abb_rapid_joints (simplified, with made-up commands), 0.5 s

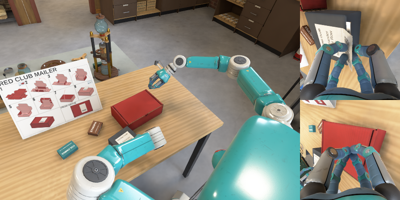R joints 80 62 -80 74 -51 43 -27, 637 -240 141, 38 61 -69, -63 -37 -68, 0, tips 0 -6 123, 9 0 123, 0 5 124, -9 0 123. L joints 101 41 -98 118 -117 69 -33, 454 83 92, 47 -4 -88, -68 -65 -34, 14, tips 0 13 123, 15 0 123, 0 -14 123, -5 0 124. Torso joints 392. Base. Camera 156 420 861, 41 -57 -71, -76 -64 8
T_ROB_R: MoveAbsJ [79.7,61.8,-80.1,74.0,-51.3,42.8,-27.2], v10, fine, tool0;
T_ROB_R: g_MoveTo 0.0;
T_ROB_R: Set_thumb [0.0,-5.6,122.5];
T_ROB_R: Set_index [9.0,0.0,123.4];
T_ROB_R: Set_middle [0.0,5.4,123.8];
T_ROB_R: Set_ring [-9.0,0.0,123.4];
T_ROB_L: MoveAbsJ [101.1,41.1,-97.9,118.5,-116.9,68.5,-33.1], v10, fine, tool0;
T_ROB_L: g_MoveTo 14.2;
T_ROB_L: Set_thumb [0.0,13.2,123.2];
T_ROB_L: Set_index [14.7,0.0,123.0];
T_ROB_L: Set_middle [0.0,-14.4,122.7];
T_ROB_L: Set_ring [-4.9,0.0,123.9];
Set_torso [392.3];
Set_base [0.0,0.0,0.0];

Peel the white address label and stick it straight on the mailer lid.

T_ROB_R: MoveAbsJ [79.8,61.9,-80.1,74.2,-51.4,42.7,-27.0], v10, fine, tool0;
T_ROB_R: Set_thumb [0.0,-2.2,120.1];
T_ROB_R: Set_index [3.9,0.0,121.1];
T_ROB_R: Set_middle [0.0,-1.3,120.4];
T_ROB_R: Set_ring [-3.8,0.0,120.8];
T_ROB_L: MoveAbsJ [101.1,41.3,-97.9,118.8,-117.0,68.5,-32.9], v10, fine, tool0;
T_ROB_L: g_MoveTo 0.0;
T_ROB_L: Set_thumb [0.0,6.6,120.4];
T_ROB_L: Set_index [3.9,0.0,119.1];
T_ROB_L: Set_middle [0.0,-5.7,118.8];
T_ROB_L: Set_ring [2.3,0.0,118.3];
Set_base [-0.3,0.0,0.0];
